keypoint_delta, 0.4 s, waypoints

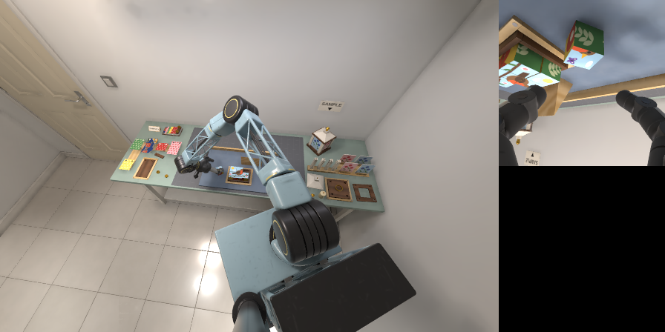R -228 1034 673, 49 74 46, -69 2 72, 84, tips 0 -55 175, 30 123 158, 0 52 178, -30 118 163. Base. Head -22 57. Camera 1157, 0 84 54, 100 0 0

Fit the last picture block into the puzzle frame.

R536485482471503571411508495t500499500i500501498m500501500r500507494 B500500500
